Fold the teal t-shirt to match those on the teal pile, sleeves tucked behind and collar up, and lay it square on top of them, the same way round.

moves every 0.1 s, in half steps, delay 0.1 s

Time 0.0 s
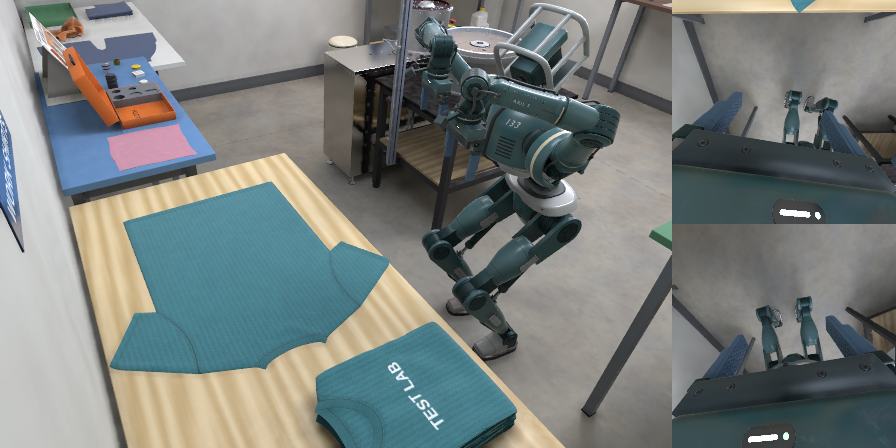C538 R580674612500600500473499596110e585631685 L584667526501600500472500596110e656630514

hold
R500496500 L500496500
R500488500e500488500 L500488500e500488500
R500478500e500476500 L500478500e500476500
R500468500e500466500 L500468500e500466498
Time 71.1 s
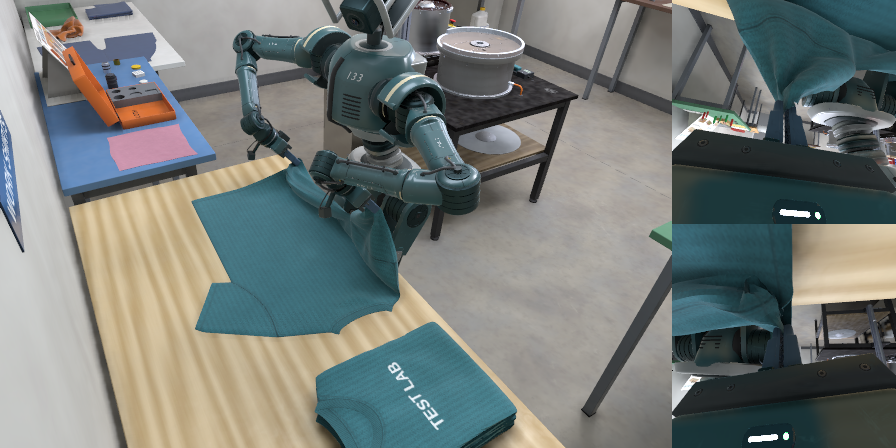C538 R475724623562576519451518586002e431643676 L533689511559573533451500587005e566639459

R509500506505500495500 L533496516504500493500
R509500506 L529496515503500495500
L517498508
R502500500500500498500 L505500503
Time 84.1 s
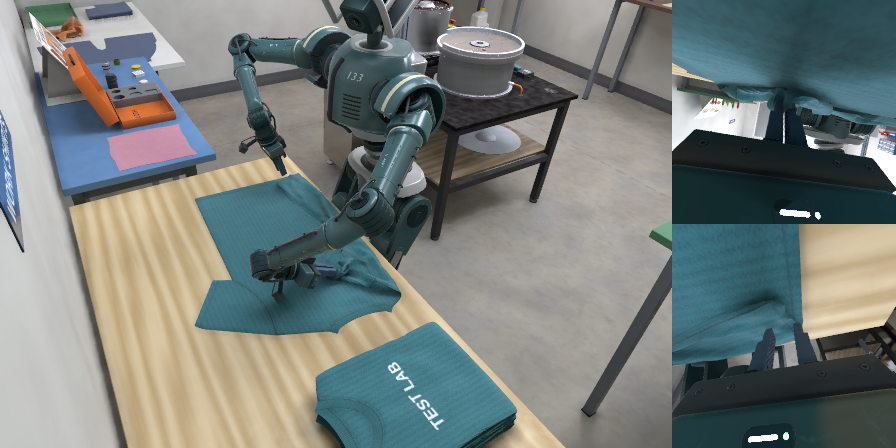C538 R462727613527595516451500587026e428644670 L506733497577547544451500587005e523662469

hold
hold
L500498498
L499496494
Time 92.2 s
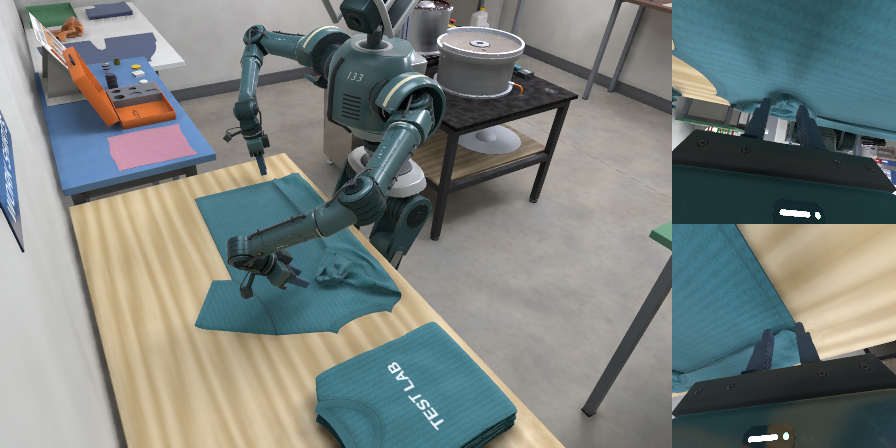C538 R446728613521597490487513598030e439641686 L485728483560572535449501586036e519654468

R469490482505530503503 L453490481487500522500
R467490482505530503500 L449490482486498523500
R465492482505530503500 L449492480486498523500
R463494481505532503500 L447494479486500523500
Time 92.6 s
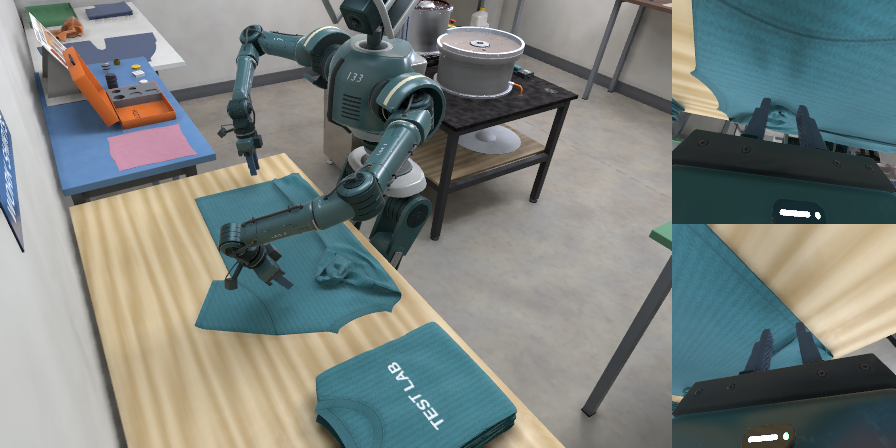C538 R439725609517598490509509599033e436640683 L475725479547584527448501586036e518651468

R462494479505532503500 L447496479486500523497
R460496478505532503500 L445496479486498523500
R460498478505532503500 L446498477486498523500e493486503
R460500478505532503500 L446498477486498523500e493486503
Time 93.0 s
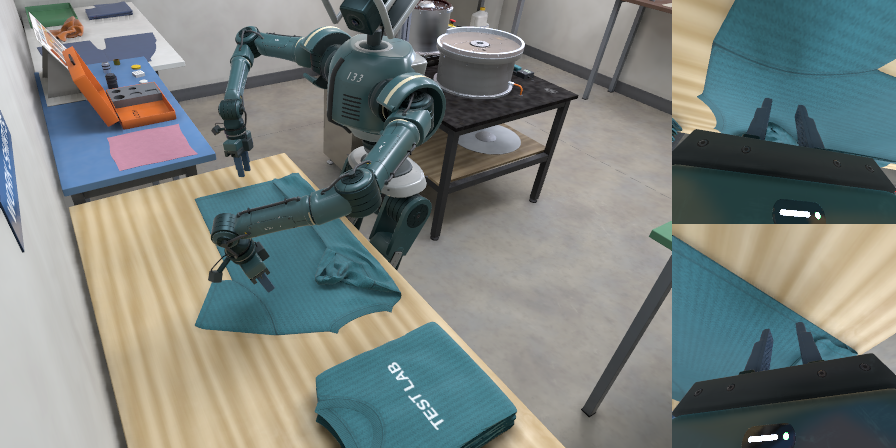C538 R431724605512599490532505594033e433640679 L463724474531593518448501585033e517649468

R458502476505532503500 L448500477486498523500e491492502
R458502478505532503500 L449502480487500522500
R458502476505532503500 L447504479486500523500
R458504476505530503500 L447504479486498523500
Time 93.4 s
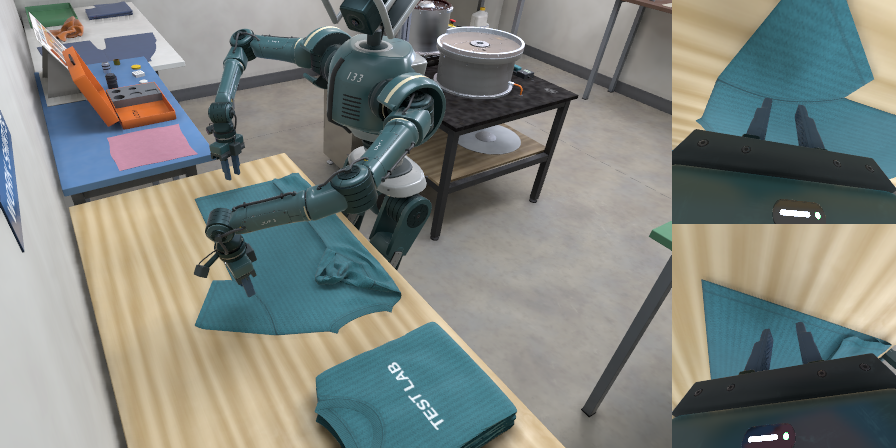C538 R421725600507599492554502584033e429640673 L452725469515598508447501585033e515647469

R460506478505528503500 L452506478487498522497
R460508478503528503500 L453508481487498520500
R460508478503526503500 L455508481487500520500
R462508477503524503500e486500464 L457508482490500518500
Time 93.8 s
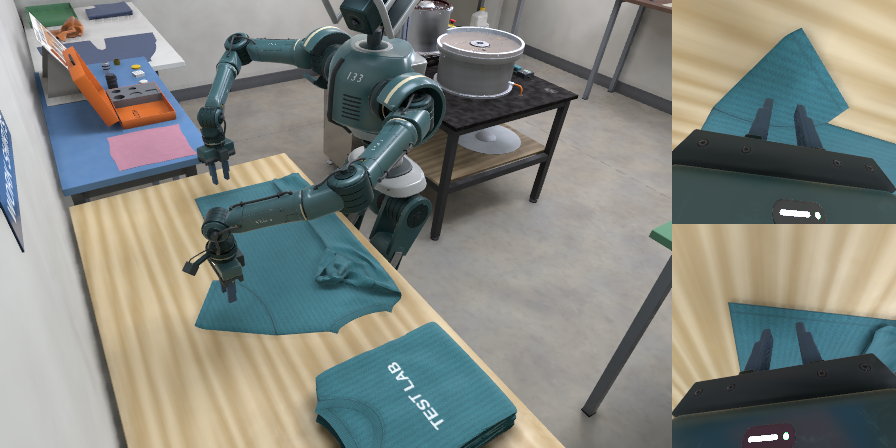C538 R413726595504600495571501570033e426642666 L441726465500600499446501584030e513648470

R464508477503524503503 L459508482490498518500
R464508479503524503500 L460510485490498518500
R467508482503520503500 L464510485490500516500
R469508482503518503500 L466508486492500515500
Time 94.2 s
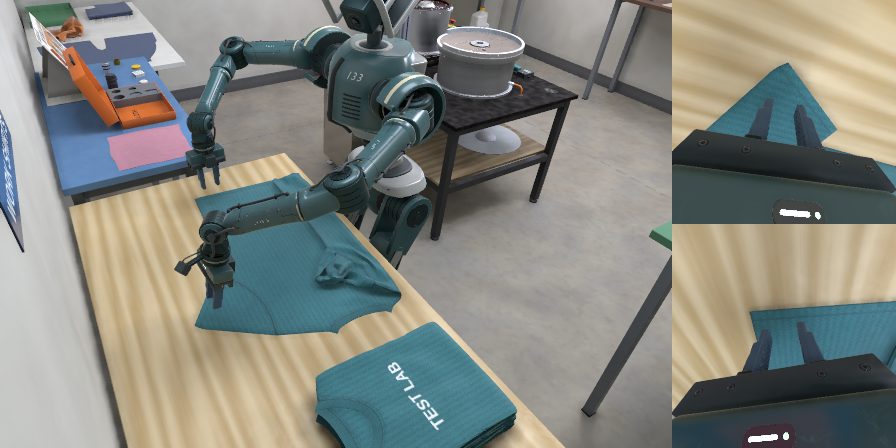C538 R405728590502600497583500556036e423642658 L433728461487599491445500584030e511649472

R473510485504518501500 L470508489493500513500
R477510486504516501500 L472508489493500511500
R482506490501512502500 L479506491494498509500e490498506
hold
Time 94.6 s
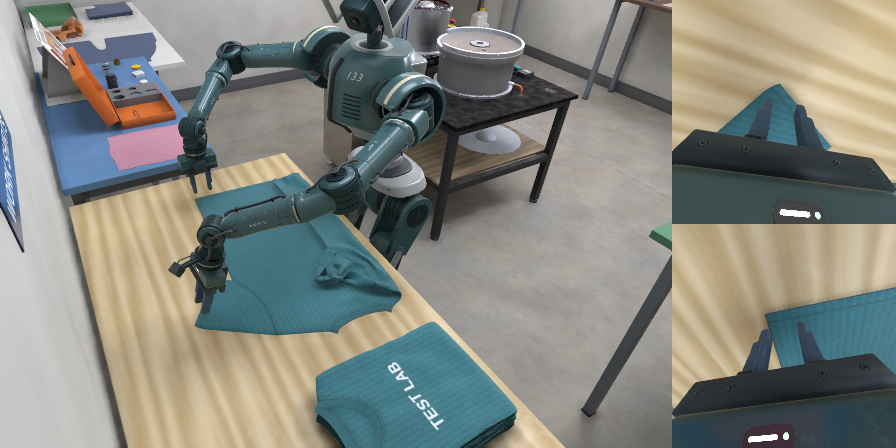C538 R399730587500600500589500546036e422644652 L426730459478597486445500584030e508651474

hold
hold
hold
R498512501 L499512498
R498524501 L497524493500498500500
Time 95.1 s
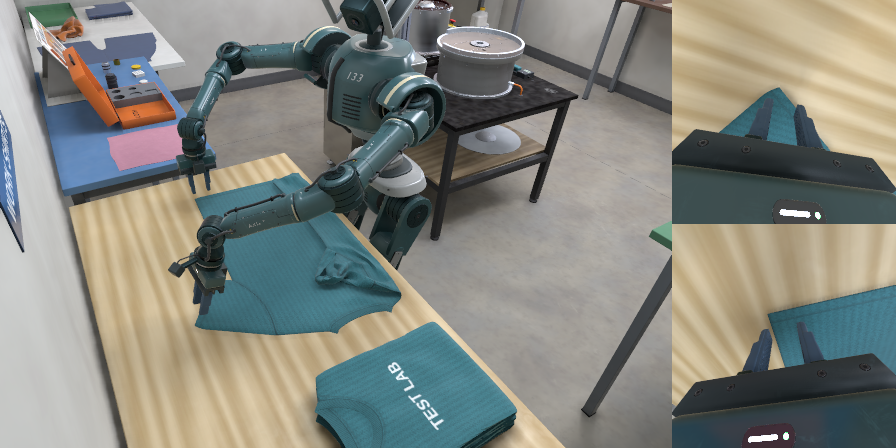C538 R398730587500600500590500545036e421644651 L426730458477596484445500583030e508650474

R498530501 L496530493
R500528502 L496526493500498500500
R499524504 L497524495500498500500
R497520503 L497520493500496500500
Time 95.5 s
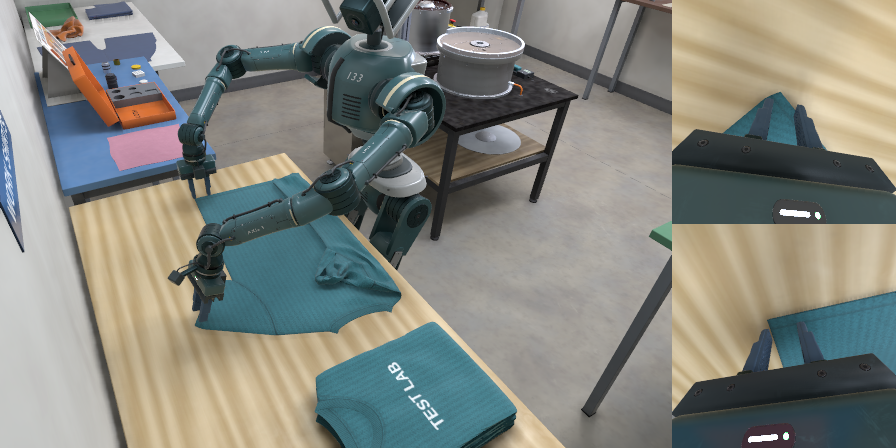C538 R398736587500600500590500545036e422647650 L425735457477596484444500583030e506654477

R498518501 L497518495
R498514501 L499514496
R500510502 L499510496
R500506500500500500497
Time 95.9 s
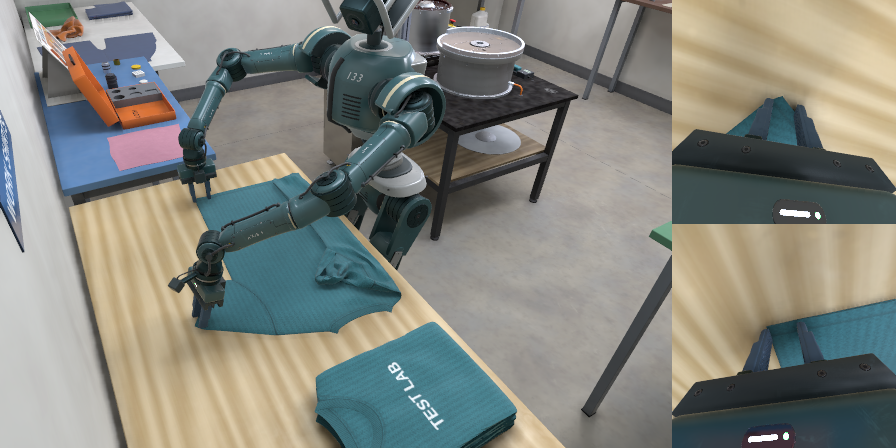C538 R397739588500600500589500545036e422649649 L424739456477596484442500582030e504657479

R500508500500500500496 L500508500
hold
R500506500500500500503
hold
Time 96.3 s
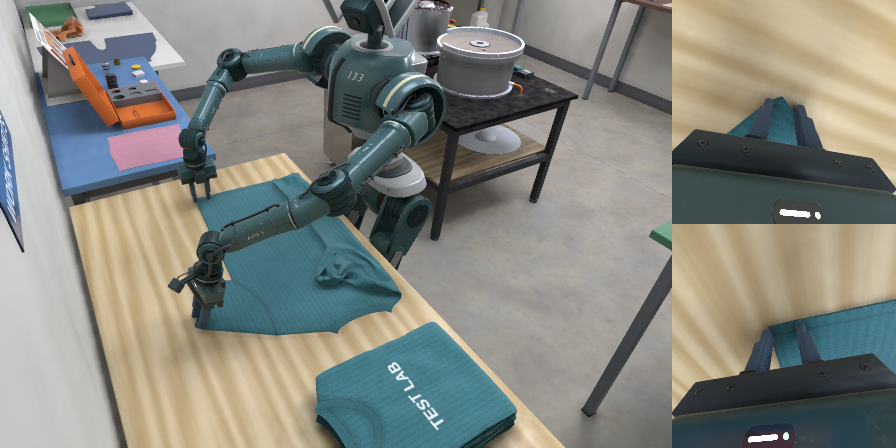C538 R398739588500600500590500545032e422649649 L424739456477596484442500582030e504657480

hold
hold
hold
R501508502500500500496 L500508500500500498495
R503508503500500500490 L500508500500500500490
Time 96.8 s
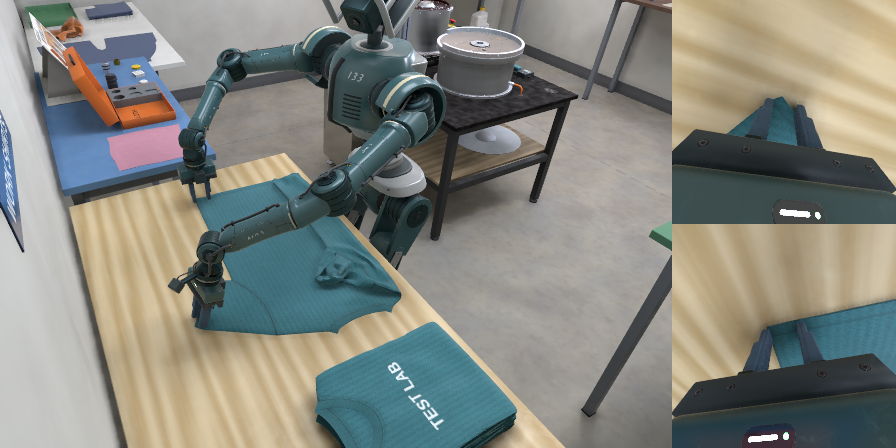C538 R397739588500600500589500545035e422649649 L424739456477596484442500582030e504657480

R505506503500500500490
R503506503500500500495 L502508499500500498497
R503508503
R505508503500500500495 L502508499500500498495
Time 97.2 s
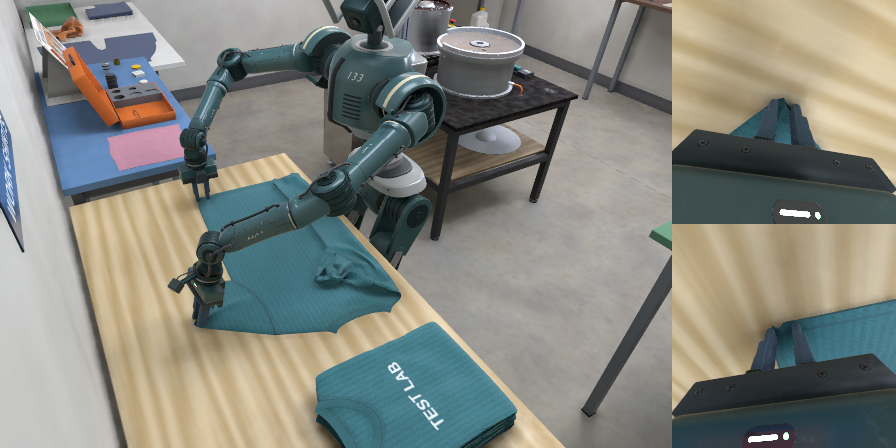C538 R398739588500600500589500545022e422649650 L424739456477596484442500582018e504657480

hold
R505508505500500500496 L500508500498500500493
R507506506 L502508500498500500493
R505508505500500498493 L502508499
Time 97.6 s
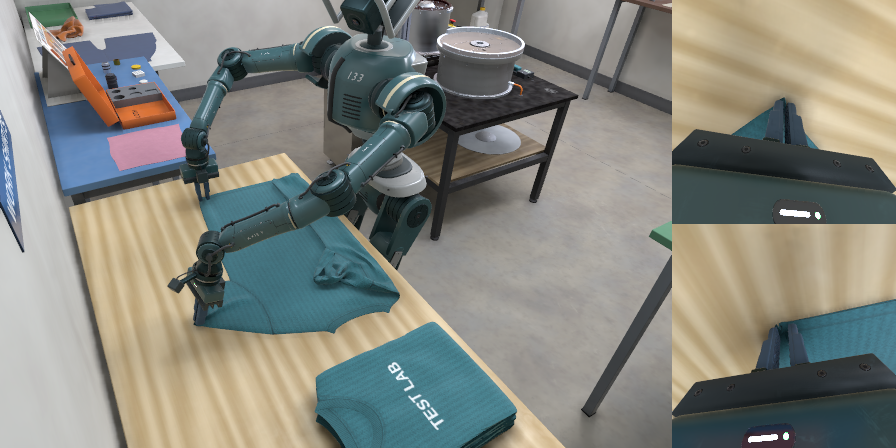C538 R399739588500600500589501545013e422649650 L424739456477596484442500582004e504657480

R507508504500500498493
R507506504
hold
hold
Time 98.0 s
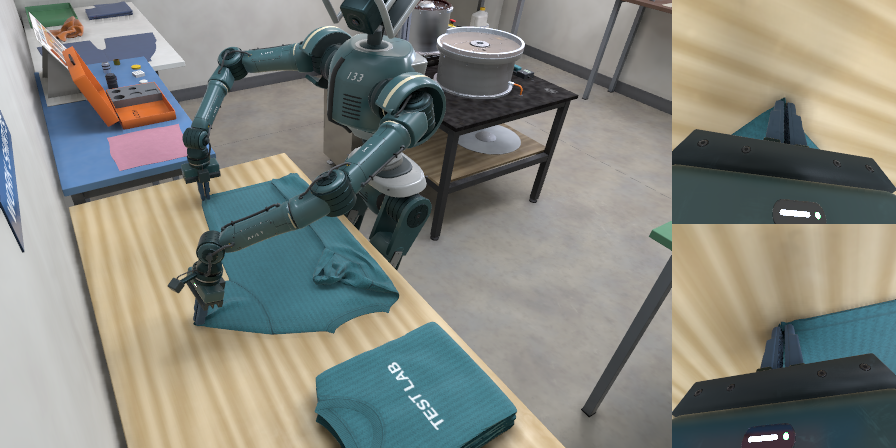C538 R400739589500600499589500545005e422649651 L424739456477596484442500582004e504657480

R501508502
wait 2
L502506499
R501506502 L502504499
R501504502502500500500 L502502499
R501502502500500502500 L504494499
R501498502499500504500 L504486499500500502500
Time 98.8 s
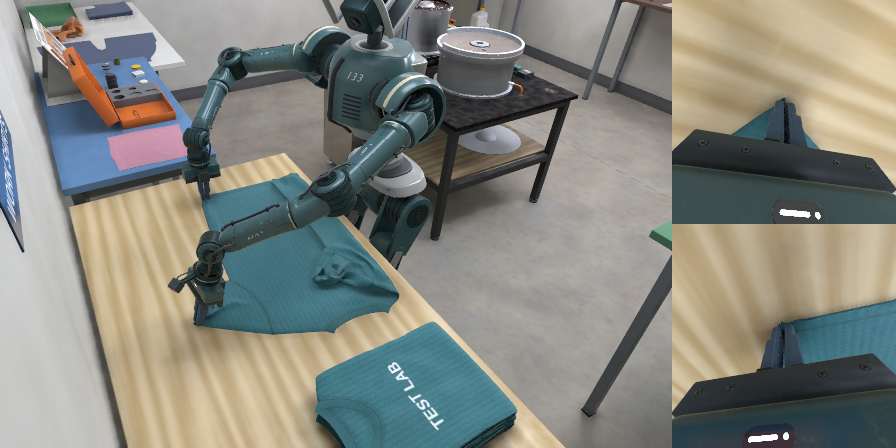C538 R400739589500600500589500545005e422649652 L424739456477596484442500582003e504657479

R501492502499500504500 L504476501
R502488500497500505500 L504472501498502501500
R500486500496500507500 L504470501498502501500
R500488500497500505500e500486508 L504472501497502503500
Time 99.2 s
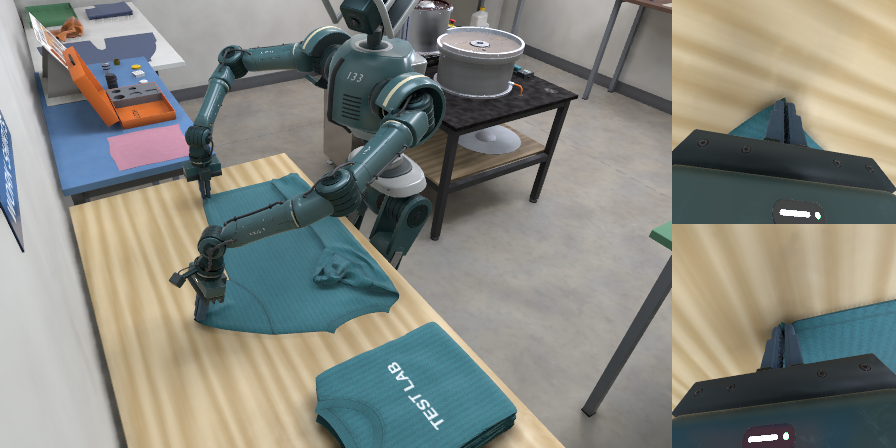C538 R401738589497600498589504545005e422648654 L425735456476596483443500582003e507654476

R500492500 L504482501
L502494500
R500500500
hold
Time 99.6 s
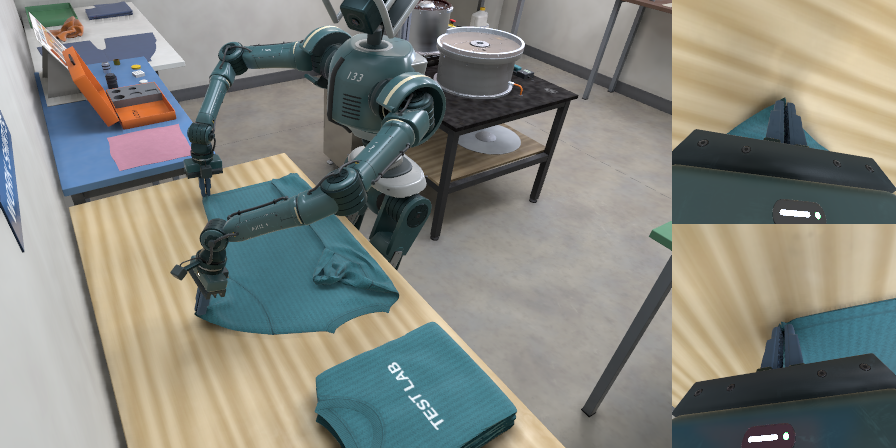C538 R401736589494600497589506545005e422646655 L426731456474595482443500582003e509652474

R500500500500500502500 L500498500
R502496500 L502488500
R501492502 L506476501500500498500
R501490502500502502500 L508466502e505474489
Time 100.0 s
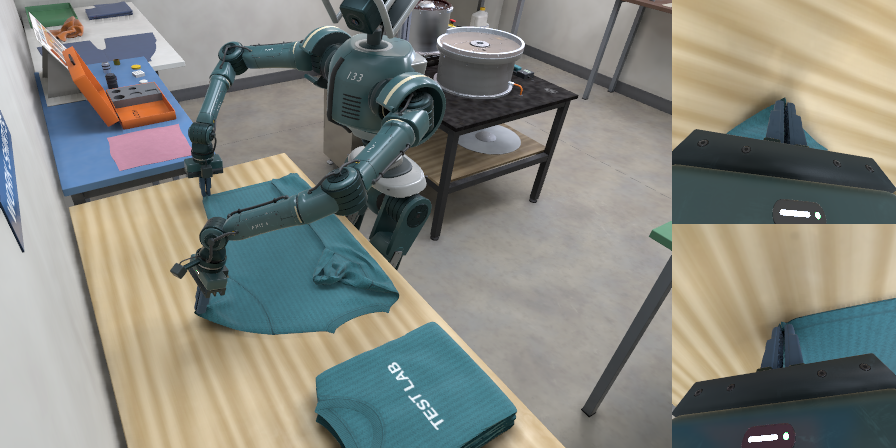C538 R401735589494600497589507545005e423646655 L426729456475595482443500582003e510651473

R503490503499500504500 L509462506503502497500
R505490503 L513458505
R505488503500500502500 L517456506503500497500
R506486501497500503500 L521454509503500497500
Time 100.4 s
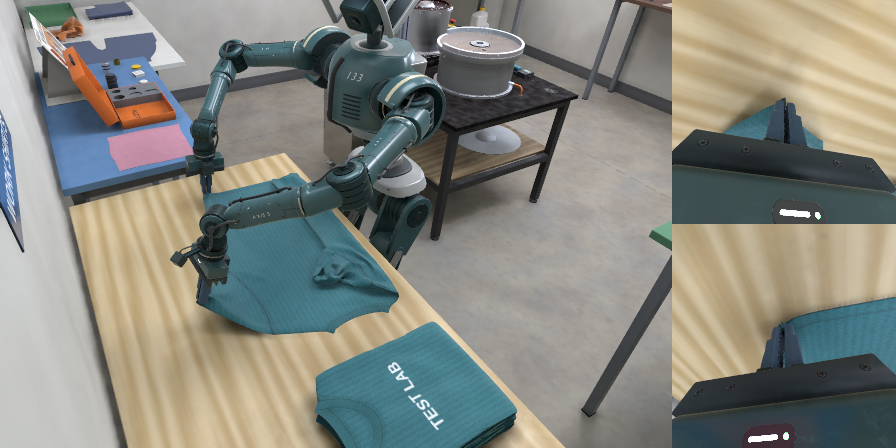C538 R402733590492600496589509545005e423644657 L429720457476596484444500583003e512646470

R507486504497500503500 L522452511503502497500
R509486504499500504500 L528452513501502496500
R509486504499500504500 L531452516501502496500
R511486507499500504500 L535452516503502497500
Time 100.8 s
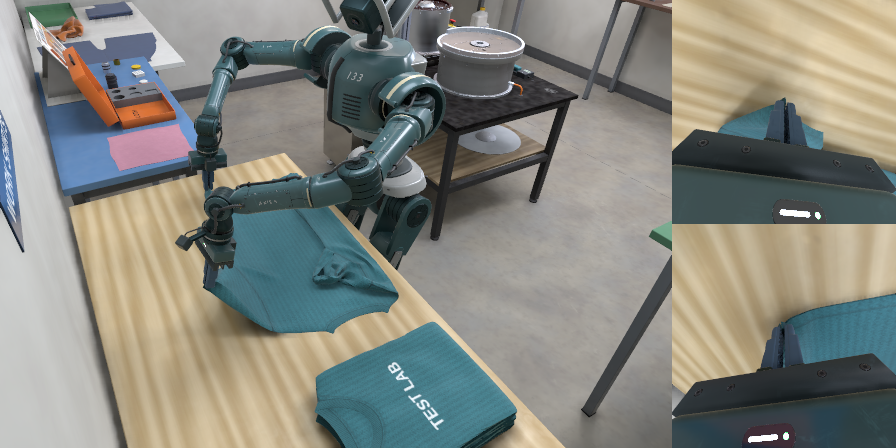C538 R404730590489599494589512545005e424643659 L434710460479597485445500583003e517640467

R511488507497500503500 L539454517503500497500e533470483
R513488507497500503500 L541456520503500495500
R513488507499500504500 L544460523503502495500
R513490507499500504500 L546464523
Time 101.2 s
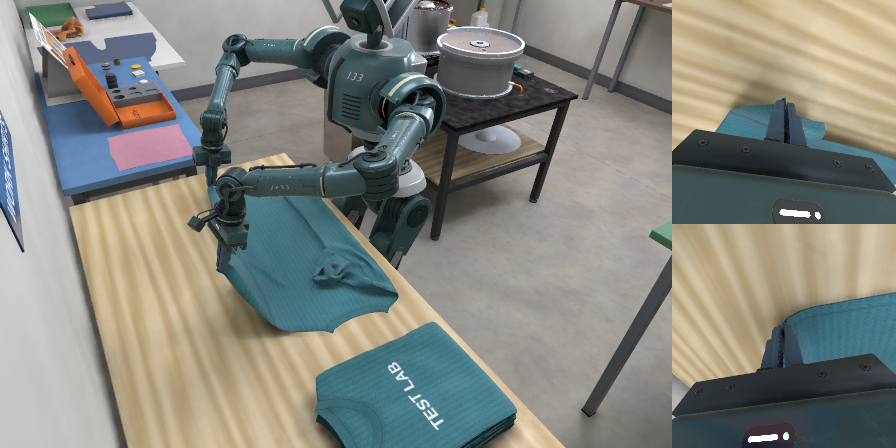C538 R406727592486599493588516544005e425642663 L442700464481597488445500584003e525634463

R513492507497500503500 L548468524503502497500
R514494509497500503500 L547470526503502495500
R515494508499500504500 L547476526
R513496507499500504500 L548482524501500494500
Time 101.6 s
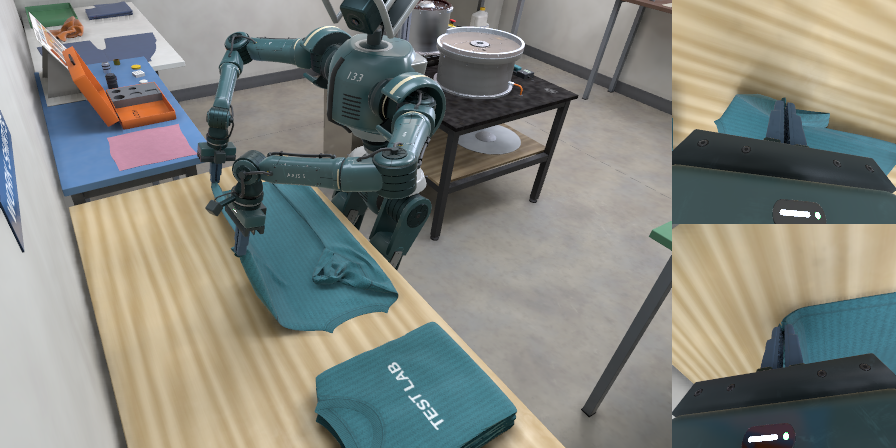C538 R409725594483598491588519544005e426641666 L453693470483598490447500585003e533631460

R513496507499500504500 L546484523503500495500e530488495
R513498507499500504500 L544488523503502497500e532488495
R511498507 L542492522503502497500
R511500507498500501500 L539496519
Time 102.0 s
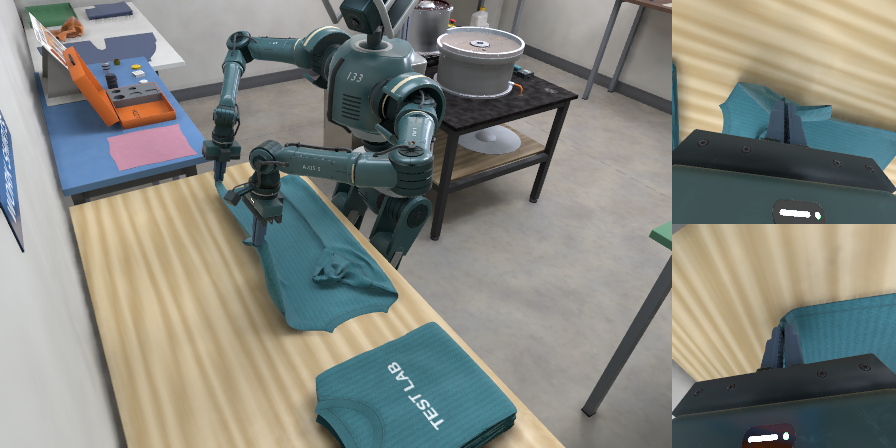C538 R412725595480598490587522544005e427641669 L462690475486599491447500585003e541629459

R511500507498500501500 L535496518501500496500
R509500504500500502500 L531498516
R507500504500500502500 L524498512500502498500
R503502503500500502500 L515500508
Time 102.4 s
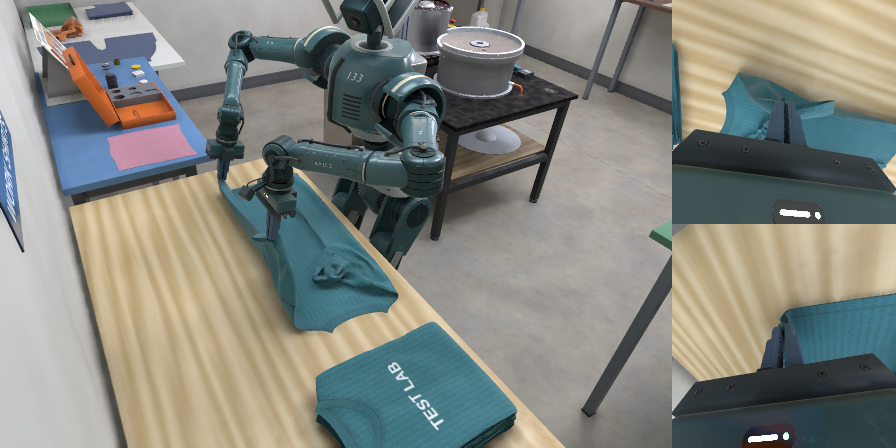C538 R414724596479597489587523544005e428641671 L470689478488599492447500585003e546629458

hold
R500500500
hold
hold
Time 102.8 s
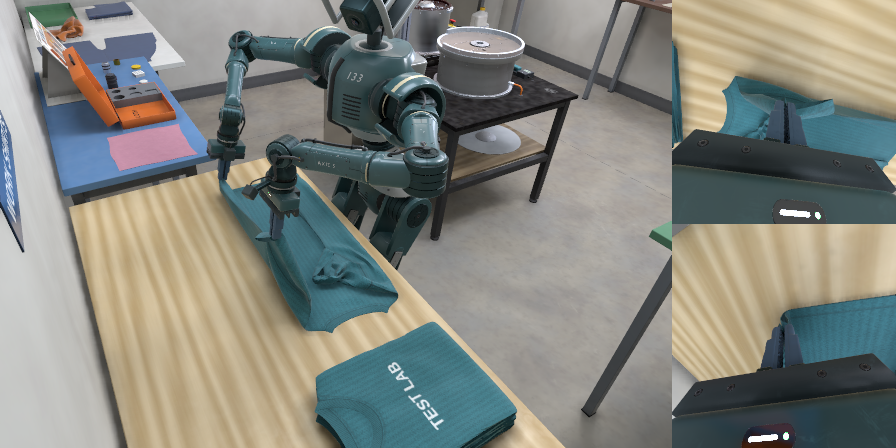C538 R414725596479597489587524544005e428641671 L471689479488599492448500585003e548629458

hold
hold
hold
hold
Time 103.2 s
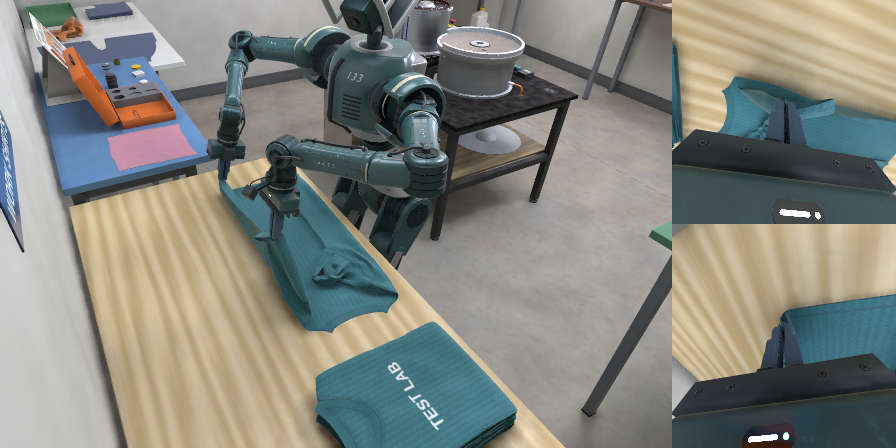C538 R414725596479597489587524544005e428641671 L471689479488599492448500585003e548629458

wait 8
R500500498 L500500498
R499500494 L501500494 B499499499
R498500489 L502500490500498500500 B498498498
R497500487 L501500488 B497496497
R496500483500498500500 L502500484 B495495497
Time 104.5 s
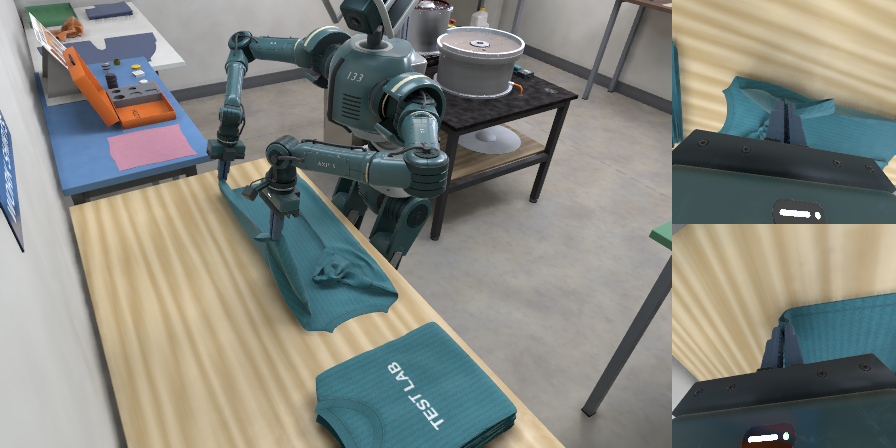C538 R414725596479597489587524543005e428642671 L471689479488599492448500585003e548629459

R495500478 L503500480500498500500 B494494496
R496500472 L505498477 B494493495
R497500469500498500500e486498470 L506498475500498500500 B493492494
R494500466500496500500e485496466 L504500472500498500500 B492492494
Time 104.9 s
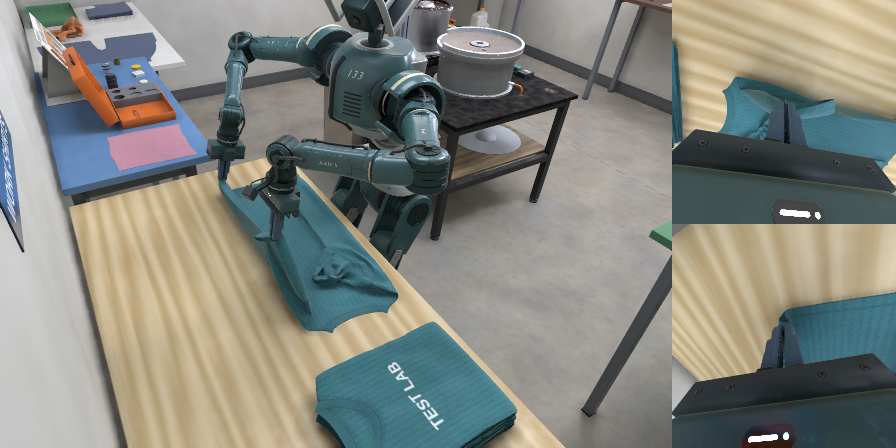C538 R414725596479597489587524543005e428642671 L471689479488599492448500585003e549630462

R494498464 L505500468500496500500 B492491493
R495498460500498500500 L506500464 B491490493
R494500457500496500500 L504500464500496500500 B490489492
R492500455 L506500464 B490488492
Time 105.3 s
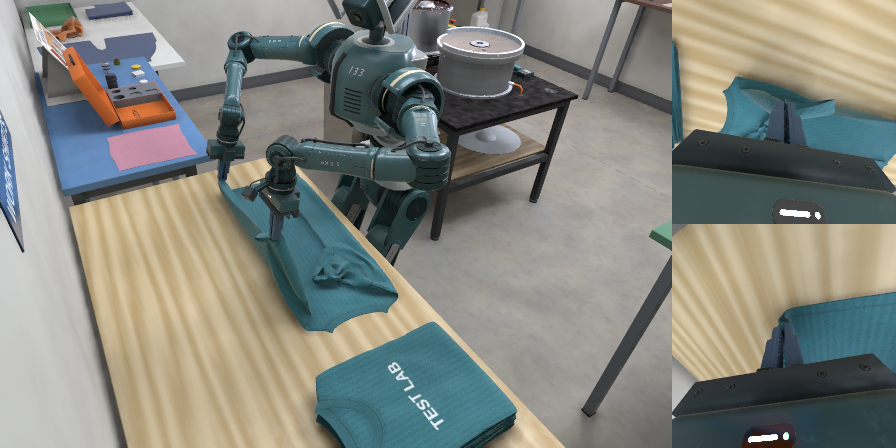C538 R414725596479597490587524543005e427642671 L471689478488599493448500585003e550630466

R492500455498496500500 L507500463500496500500 B490488492
R493500453 L505500460 B489488491
R493500451500496502500 L508500459500496500500 B488488491
R495500452500496502500 L510500459498496500500 B488488491
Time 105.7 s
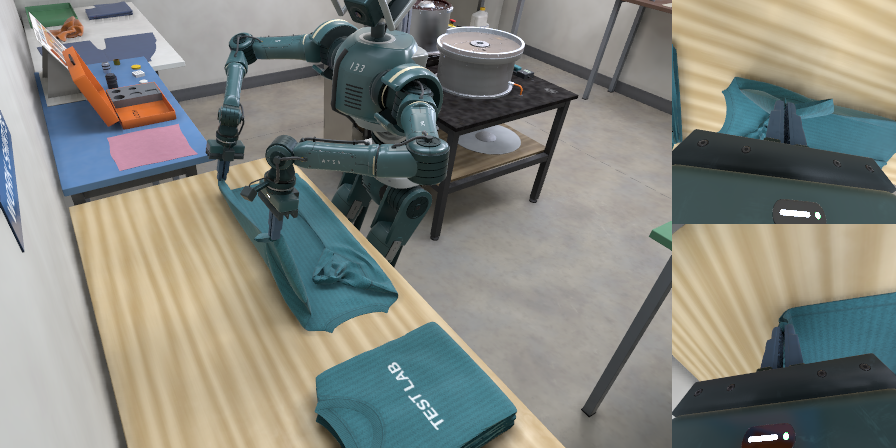C538 R414725596479597489587524543005e428643671 L470689479488599493448500585003e551631473

R494500454500496500500 L508500459498496500500 B489488491
R493500453500496500500 L506500458500496500500e508496500 B489488491
R491500453 L505500460e508496500 B490488492
R494500455500496500500 L507498463500496500500e508498500 B490488492
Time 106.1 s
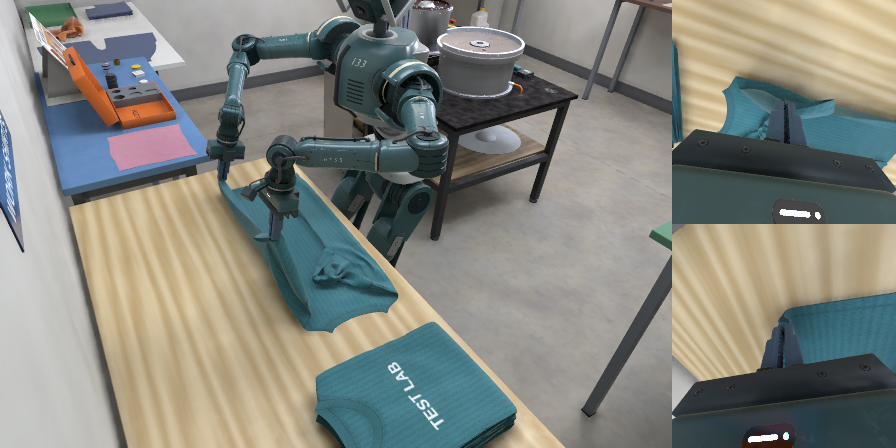C538 R414725596478597489587524544005e431644672 L471689478488599493448500585003e552631479

R494500455 L507500463e502500500 B490489492
R493498459498498500500 L506500464 B490490492
R495498462498498500500 L506500466500496500500 B491490493
R494498466500496500500 L505498470 B492491493
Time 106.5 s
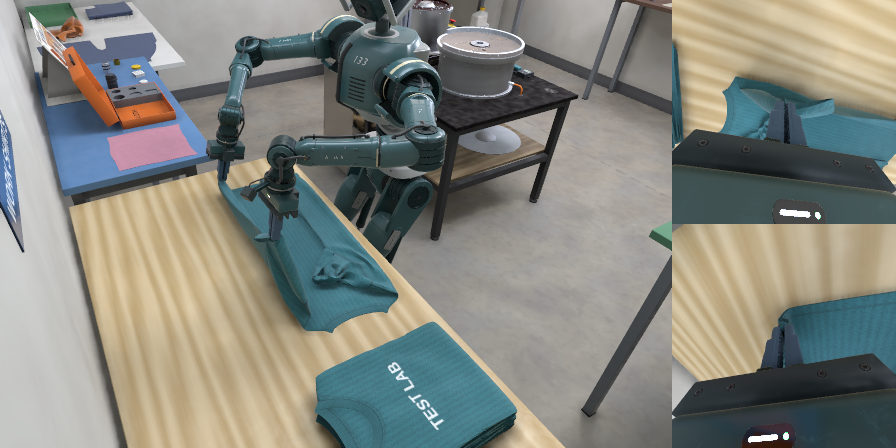C538 R414725596479597489587524543005e433646672 L471689478488599493448500585003e552631485

R495502468e500498465 L504500474 B493492494
R496500472500498500500 L504502476498498500500 B493493495
R495498476500498502500 L505502479 B494494496
R496500481 L504500484500498500500 B495495496
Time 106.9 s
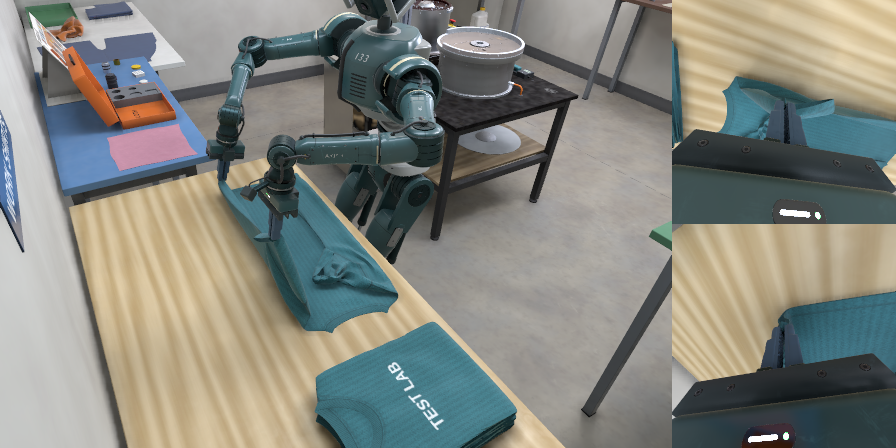C538 R414725596479597489587524544005e435646671 L471689478488599492448500585003e551631489

R497500485 L501498486 B497496497
R498500489 L500500490 B498497498
R499500494
L500500498
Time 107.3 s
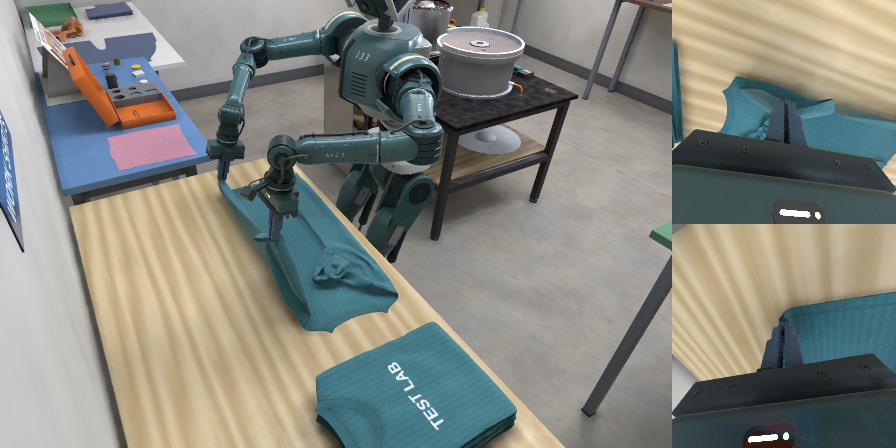C538 R414725596478597489587524543005e437646672 L471689478488599493448500585003e551631492

R500500498
hold
hold
hold
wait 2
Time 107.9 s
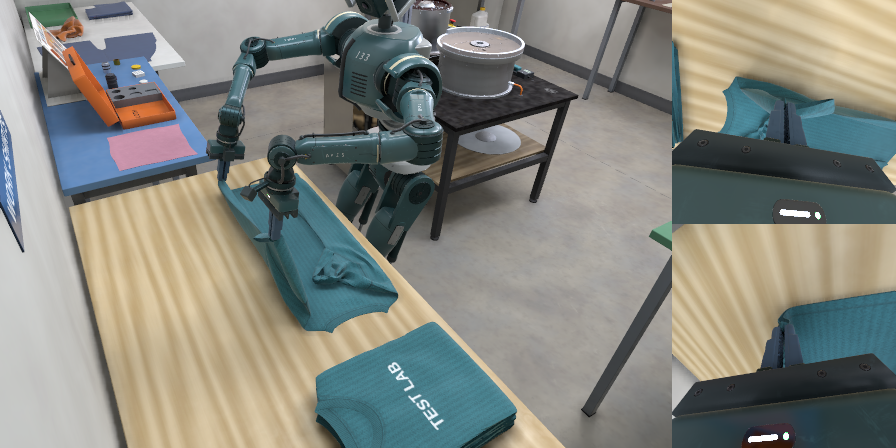C538 R414725595478597489587524543005e437646671 L471689478488599493448500585003e551631492

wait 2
R502500500500500502500 L509500504
R503500503 L516502510
R505500503497498503500 L522502511
R507500506497500503500 L526502512
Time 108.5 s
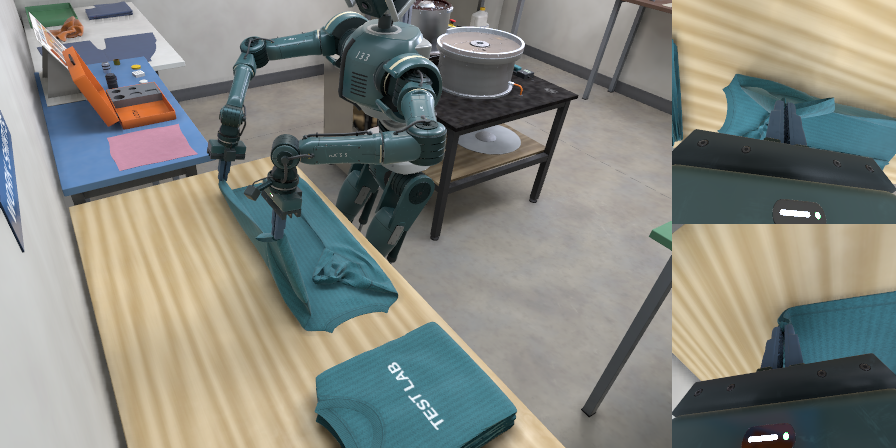C538 R414725596477597489586526543005e437646672 L473690480488599492448500585003e553631492

R507502506499500504500 L527504515
R507502506499500506500 L529506515500500502500
R509502504497500505500 L531508518
R509502504497500505500 L533508518500500502500
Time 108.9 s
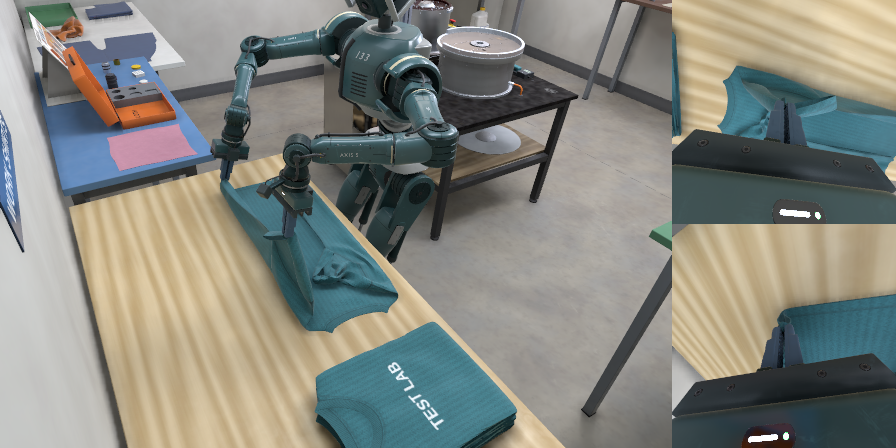C538 R416725597474596487585529543005e437646674 L479691483487599492448500585003e559632492

R509504506497500505500 L533510518497502503500
R509506506497500505500 L533514518497502505500
R509506506496500507500 L536518521497500505500
R509504506496500507500 L537520519497500505500
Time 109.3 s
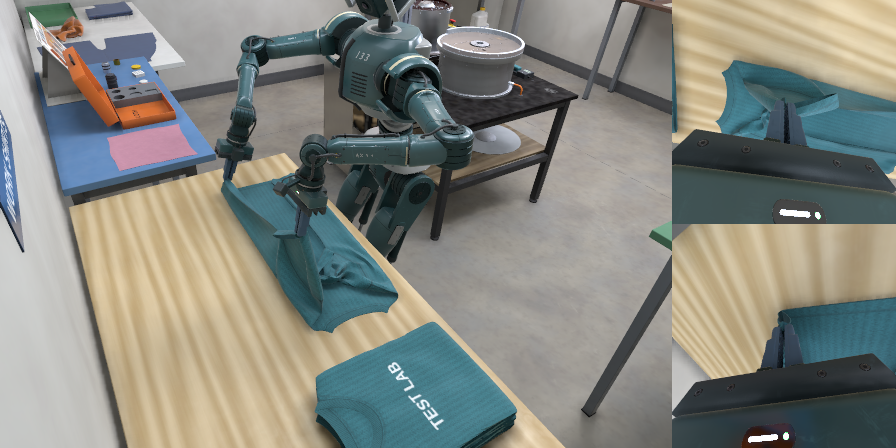C538 R418726598470594484584534542005e437646676 L486693487484598490448500586003e568634493

R509506506498500508500 L537522519496502507500
R507508506498500508500 L535524518496502509500
R509508506496500507500 L535526518493500511495
R507508506496500507500 L533528518493500511500
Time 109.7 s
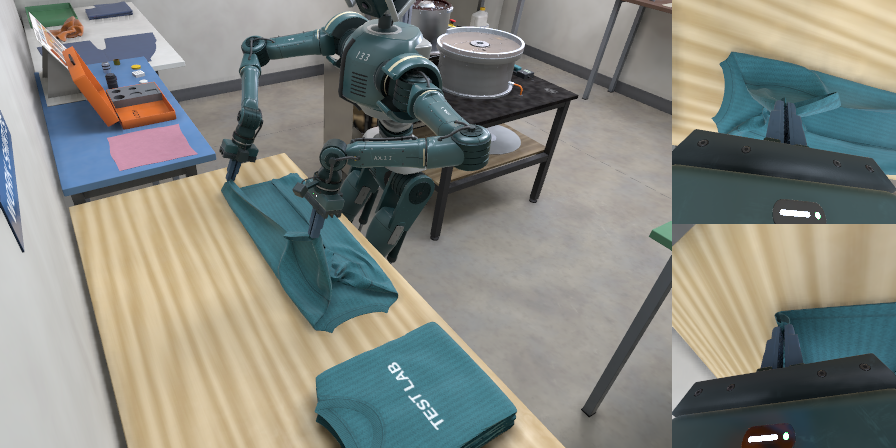C538 R420727599464592482582540542005e437648678 L494698491478597487449500586003e579635495

R507508504496500507500 L531530518493500513500
R507508504496500507500 L529532515492502515500
R507508506496500507500 L530532513492502517500
R507510506496500507500 L527534515490500516500e547504526
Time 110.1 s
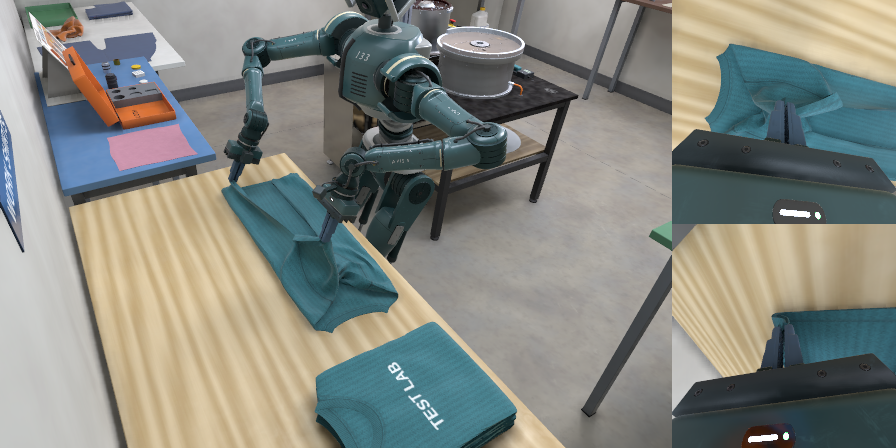C538 R422729600460589479579545540005e437649680 L501705495468593481449500586002e589636499

R505512505496500507500 L523534514490500518500e540506524
R503510503497500505500e503510505 L520534511490500518500e536504523
R503508503497502505500e502504500 L521534509490502518500
R503508503496502507500 L517532508489502520500
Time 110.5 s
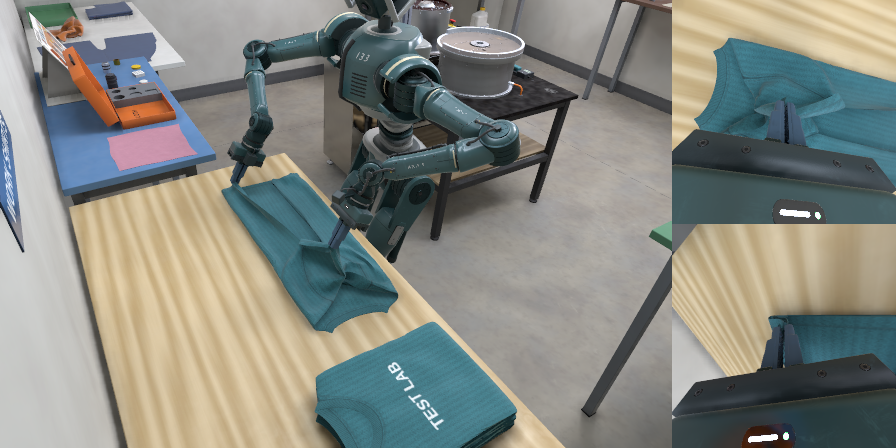C538 R423731601455586477577550539005e438652681 L506712497456586474449500586002e598637504

R505512503498500508500 L517536508489500520500e517502514
R503510503499500506500 L513532507489500520500e508500508
R502508500497500505500 L511530507490502518500e503500503
R500506502497500505500e501506502 L509528504490502518500e501508502
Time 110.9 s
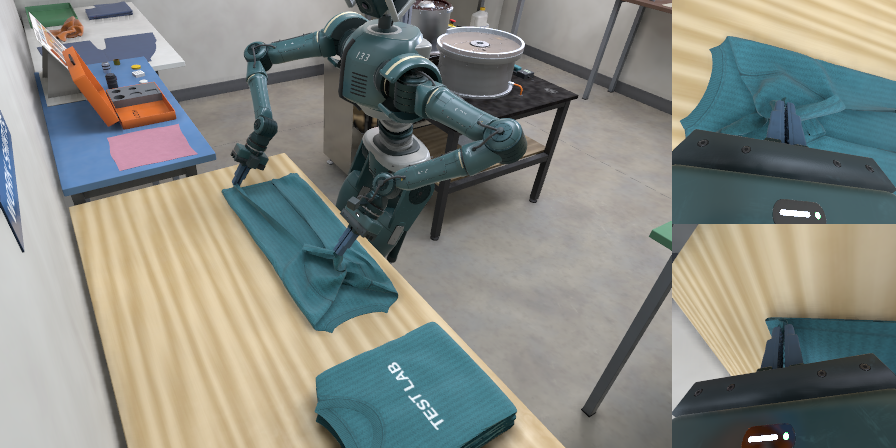C538 R424733601451584475575555537005e438654681 L509720499444577468450500586002e602637507

R501506502499500504500e503506503 L505524503490500518500e499514498
R502506500499500504500 L506522501490500516500e493510496
R500508500499500504500 L506522499489500514500e472496479
R500506500497500503500 L504520501492500515500e456488469
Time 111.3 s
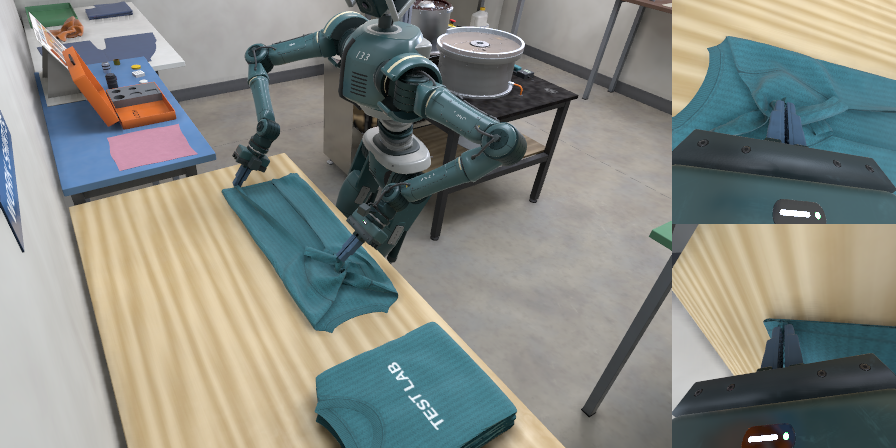C538 R424734602448582474573558537005e439655682 L511725500436567462450500587002e602639507

L499512506498502510500e466492478
hold
hold
hold
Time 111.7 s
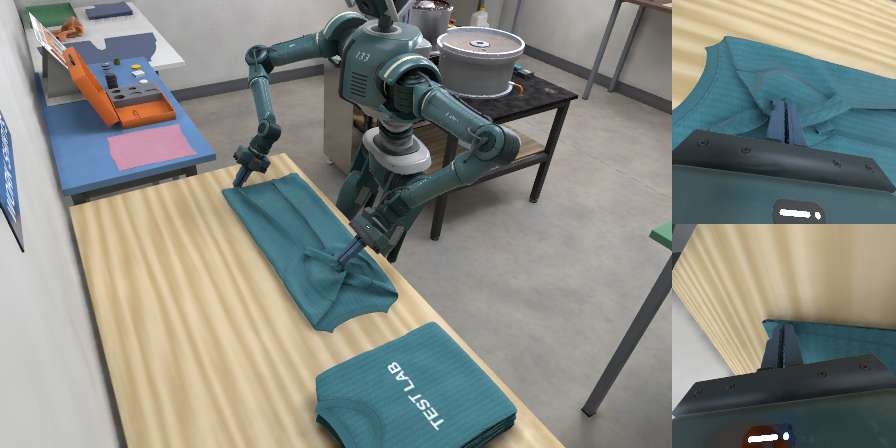C538 R424735602448581473572559536005e439657682 L511727500432562461451500587002e596638503

hold
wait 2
L498486500
L495472497500500498500e515486508
R500500502e500500498 L493466496503500495500e511476507
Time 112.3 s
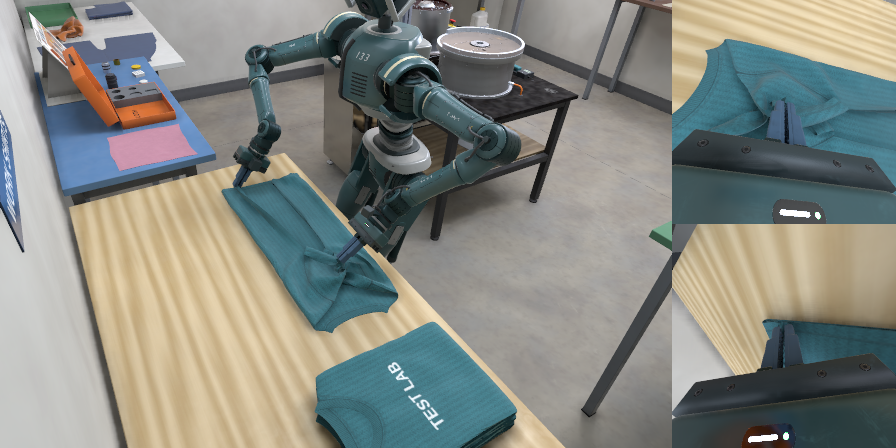C538 R424735602448581473572559536005e439656682 L511725500432562461451500587002e597637503

Re500500502 L489462495504500493500e509476506
Re500500502 L484458490504500493500e512480509
L480452489504500493500
L476450488504500493500
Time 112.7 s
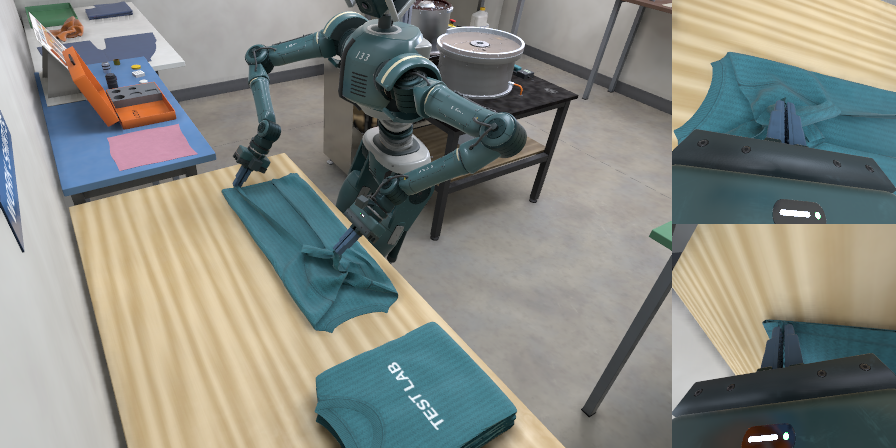C538 R424735602448581473572559536005e439656682 L508716498435567463450500587002e599633505

L471450485504500493500
L467452482504500491500
L462452479504500491500
L458454478506500491500
